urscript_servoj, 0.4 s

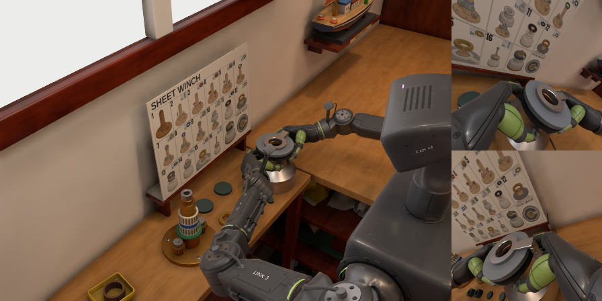R joints 11 69 -19 85 137 -41 -3, 500 -356 87, 11 89 -43, 99 -14 -3, 72, tips 15 3 125, 23 89 126, 7 90 126, -10 41 66, -22 39 59. L joints 64 -7 -87 66 18 -23 124, 504 -309 85, -10 -90 -42, -99 10 2, 68, tips 14 -5 124, 24 -89 125, 6 -88 125, -10 -40 66, -22 -39 60. Torso joints 371. Base. Camera -52 669 979, 47 -64 -61, -81 -59 0
servoj([0.1946, 1.2020, -0.3365, 1.4891, 2.3842, -0.7077, -0.0462]) # right
rq_move(64) # right
set_thumb([0.015, 0.003, 0.125]) # right
set_index([0.023, 0.089, 0.126]) # right
set_middle([0.007, 0.090, 0.126]) # right
set_ring([-0.010, 0.041, 0.066]) # right
set_little([-0.022, 0.039, 0.059]) # right
servoj([1.1110, -0.1241, -1.5155, 1.1567, 0.3208, -0.4000, 2.1693]) # left
rq_move(74) # left
set_thumb([0.014, -0.005, 0.124]) # left
set_index([0.024, -0.089, 0.125]) # left
set_middle([0.006, -0.088, 0.125]) # left
set_ring([-0.010, -0.040, 0.066]) # left
set_little([-0.022, -0.039, 0.060]) # left
set_torso([0.371])
set_base([0.000, 0.000, 0.0000])

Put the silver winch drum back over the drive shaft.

servoj([0.2050, 1.1957, -0.3400, 1.4783, 2.3812, -0.7235, -0.0493]) # right
rq_move(69) # right
set_thumb([0.015, 0.001, 0.125]) # right
set_index([0.023, 0.090, 0.126]) # right
set_middle([0.006, 0.082, 0.126]) # right
set_ring([-0.010, 0.041, 0.065]) # right
set_little([-0.022, 0.040, 0.059]) # right
servoj([1.1073, -0.1238, -1.5117, 1.1631, 0.3150, -0.4106, 2.1712]) # left
rq_move(121) # left
set_thumb([0.016, -0.030, 0.122]) # left
set_index([0.023, -0.076, 0.125]) # left
set_middle([0.006, -0.077, 0.124]) # left
set_ring([-0.010, -0.040, 0.063]) # left
set_little([-0.021, -0.039, 0.057]) # left
set_base([0.000, 0.000, -0.0003])
